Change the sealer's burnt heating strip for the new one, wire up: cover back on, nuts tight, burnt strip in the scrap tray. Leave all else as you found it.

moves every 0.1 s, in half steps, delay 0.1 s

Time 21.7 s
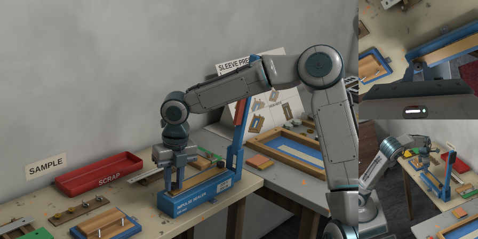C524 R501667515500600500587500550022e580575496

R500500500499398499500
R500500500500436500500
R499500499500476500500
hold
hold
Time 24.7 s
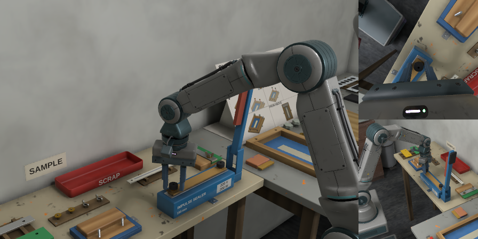C524 R501667515501600500403501525033e564565471

R501500501501612501500
R500500500499612501500
R500500500499610501500
R500500500500610500500
R501500499500610500500
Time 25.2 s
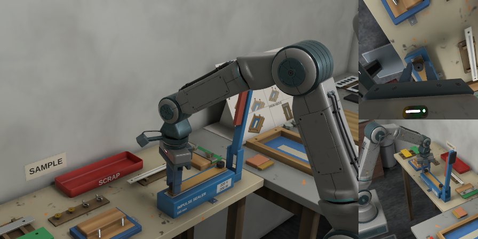C524 R501667515500600500472500596033e561565467

R500500500500612500500
R500500500500604500500
R500500500500564500500
R501500501500522500500
hold
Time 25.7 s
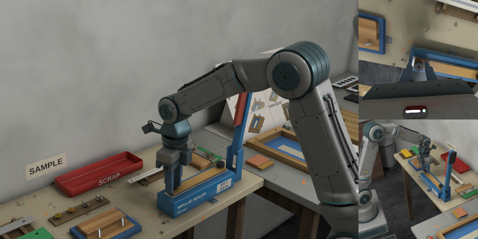C524 R501667515500600500550500587033e558565463

R500500500501500501500
hold
R500500500500500500500
R500500500500498500467
R500500500500484500500
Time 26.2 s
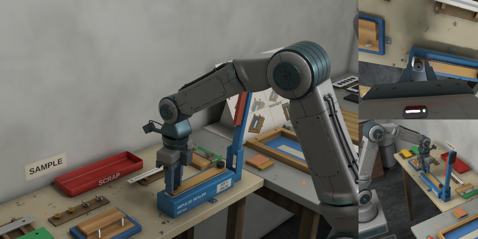C524 R501667515500600500550500587028e558565463

R499498499500466500500e509500511
R499498499500434500500
R499498499500404500500
R499498499501390499500
R500498497501388499500
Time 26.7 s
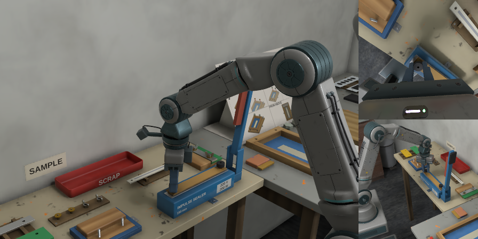C524 R501667515500600500496500600022e560565466

R500498497501388499500
R500498497501388499500
R500498497501388499500
R500498497500388500500
R500498497500388500500
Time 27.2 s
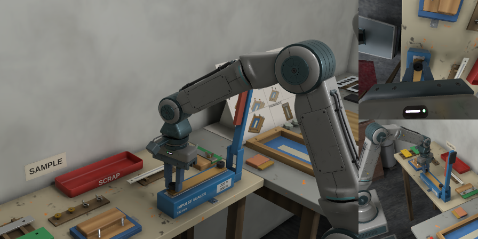C524 R501667515500600500412500547022e563565469

R500498497501388499500
R501498496501388499500e517504520
R501498496500388497500
R501498496500388497500
R501498496500390497500
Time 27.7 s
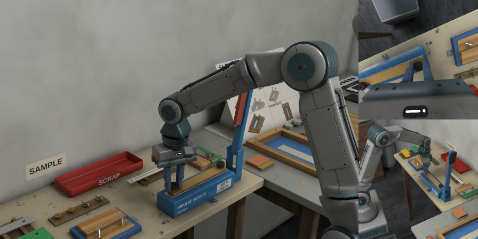C524 R500667515500600500415500448022e566566474

R501498496500388497500
R501498496500388497500
R503498497500388497500
R503498497500388497500
R503498497503388497500e517508528
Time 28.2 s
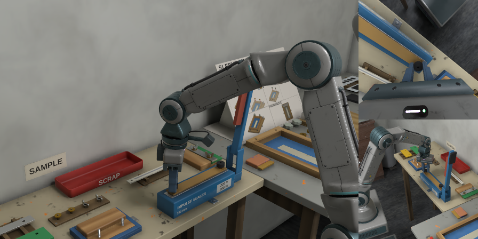C524 R500667515499600500502500400022e570567479

R501500499503388497500
R501500499501388499500
R501500499501390499500
R501498499501390499500
R501498499501388499500
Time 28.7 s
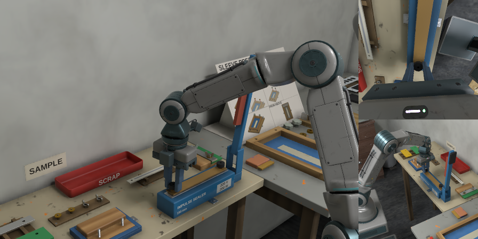C524 R500667515500600500587500450022e575570486

R501496499501388499500
R500496500501390499500e521522538
R500496500501390499500
R500494500501388499500
R500494500500388497500
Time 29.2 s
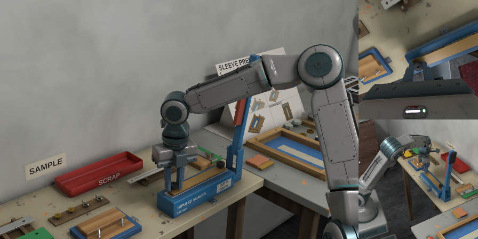C524 R501667515500600500587500550022e580575496

R500492500499398499500
R499492499500436500500
R499492499500476500500
hold
hold
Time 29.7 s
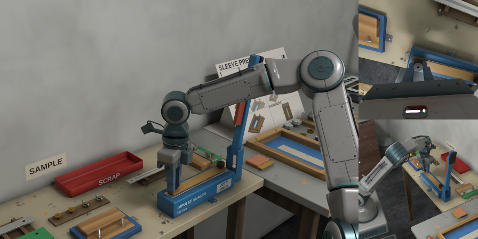C524 R501667515500600500543500590022e583580503

R499492499500508500511
R499492499500520500500
R501496499500552500500
R501502501500584500500
R500502500500598500500
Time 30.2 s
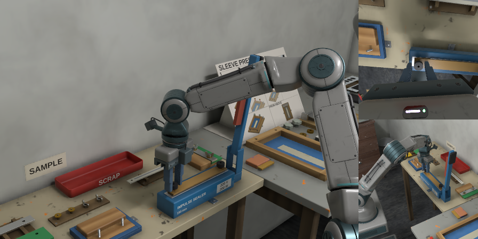C524 R500666515500600500566500575033e582578500

R500502500500600500500
R503502500500600500500
R501502499501602501500e487482470
R500502500501602501500
R500500500499594501500
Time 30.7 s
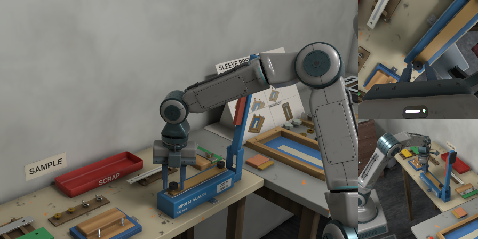C524 R501667515500600500598500482033e577571490

R500500500499558501500
R500500500500520500500
hold
R500500500500500500500
R500500500500498500467
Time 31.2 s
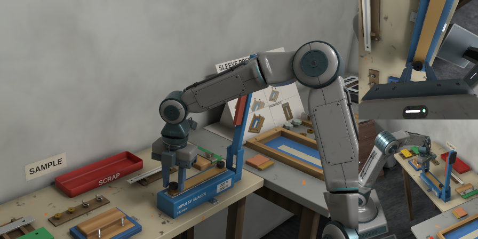C524 R500667515500600500590500457033e576570488

R501500501500492500500
R500500500500482500500
R501500501500458500500
R500500500500434500500
R500498500501422499500
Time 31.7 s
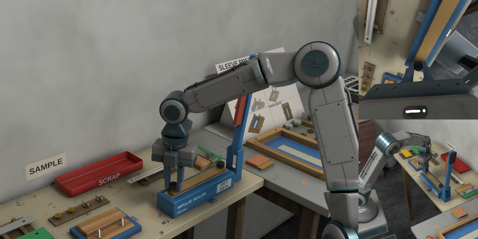C524 R500667515500600500598500479022e576571489

R500498500501420499500
R500498500500420500500
R501498501500420500500
R500498500500420500500
R500498500500420500500
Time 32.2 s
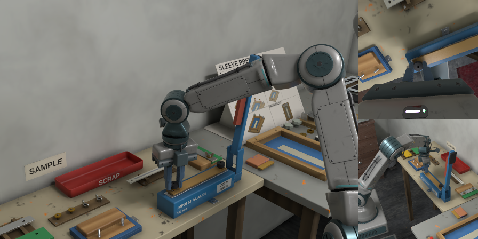C524 R501666515500600500586500551022e580575495

R501498501499420499500e516526535
R500498500500424497500
R500498500500452500500
hold
R500500500
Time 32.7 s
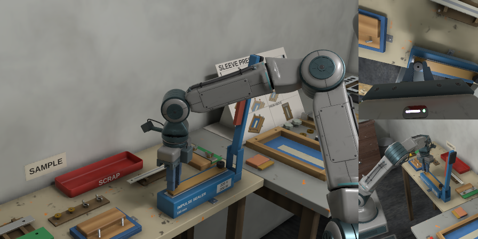C524 R501666515500600500543500590022e583580503

hold
R500498500500504500500
R500490500500524500500
R499482501500548500500
R493480510500572500500
R486484520500590500500
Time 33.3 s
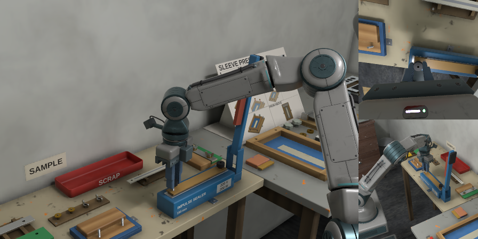C524 R500663515500600500564500577022e582577499

R476492533500598500500
R470498541501598501500
R468502547501598501500
R468508544501598501500e458518506
R472524537500598500500
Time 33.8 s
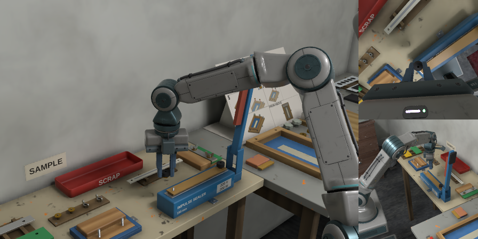C524 R494662524500600500600500506022e573577496

R480538531500598500500
R487548518501600501500
R494554506501600501500
R499552501501598501500
R500546500500598503500
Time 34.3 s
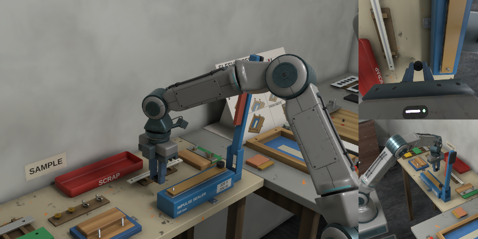C524 R489673531500600500564500424022e563581497

R500538500500600503500
R500530500499594501500
R500522500500560500500
R500518500500526500500
R501510499500508500500
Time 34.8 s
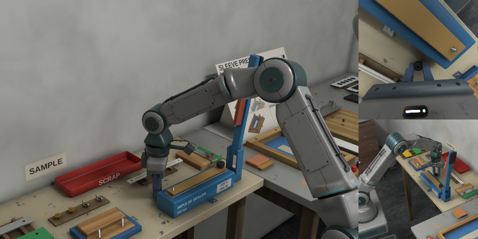C524 R489682531500600500489500401022e557581493

R500504500
hold
hold
R500502500500500500514
hold
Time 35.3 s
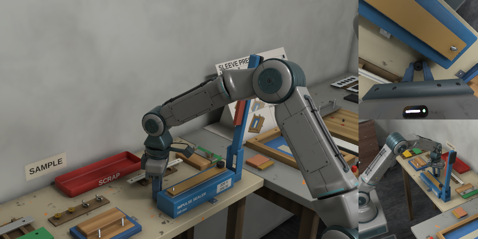C524 R489683531500600500485500401028e557581493

hold
hold
R500500500
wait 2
R500482500500514500500
R500464500500532500504
R501450499500560500500
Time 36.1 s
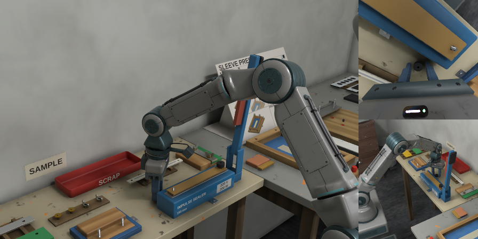C524 R489683531500600500481500402036e557581493

R501446499499584501500
R504440501499594501500
R510436504500596500500
R525446508500598500500e514476472
R544460515500598500500
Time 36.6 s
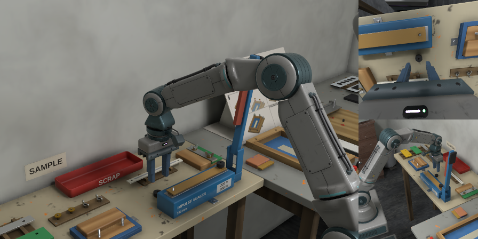C524 R491666531500600500415500448040e558573483

R558478521499596501500
R561492521499596501500
R564498524500596500500
R565500525500596500500
R564500524500596500500
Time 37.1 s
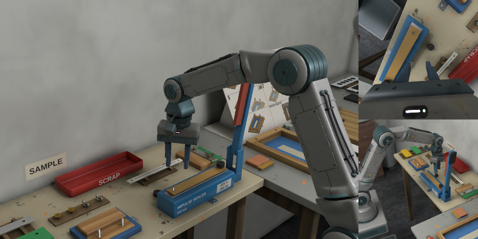C524 R506662537500600500406500535040e563569477

R564500524500596500500
R564500524500596500500
R565500522500596500500
R565500522500586500500
R564500524500572500500
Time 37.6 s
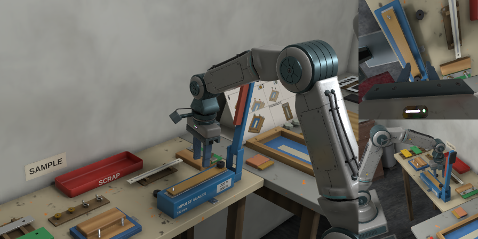C524 R522662543500600500461500592040e566567475

R558500521500542500500
R545500517500514500500
R525500508
R508500503
hold
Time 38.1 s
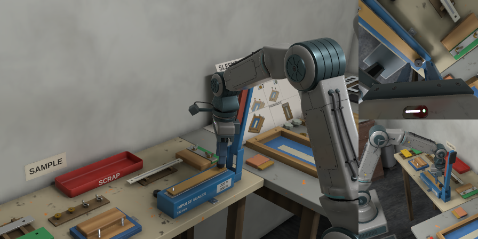C524 R535662547500600500495500600040e569565475

hold
R500512500500508500500
R500526500500516500500
R500530500500514500500
R500524500
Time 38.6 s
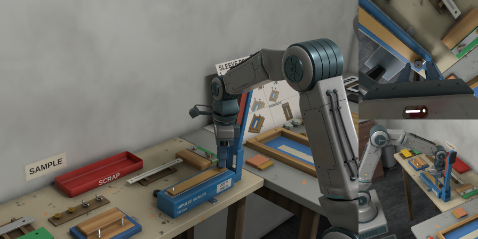C524 R535665547500600500502500600040e568566475

R500512500
R500504500
hold
hold
R500500500500500500460
hold
